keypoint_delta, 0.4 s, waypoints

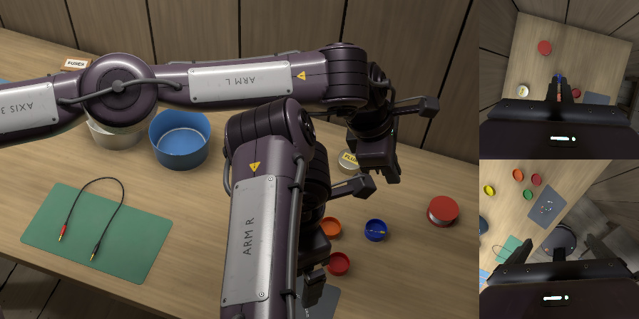R 60 851 434, 0 100 0, 40 0 -91, 110. L 240 942 639, 38 92 -8, -21 0 -98, 6. Camera 1136, -1 82 58, 100 1 0

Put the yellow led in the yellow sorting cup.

R499582500501500501501500501 L500581500499501495501501504
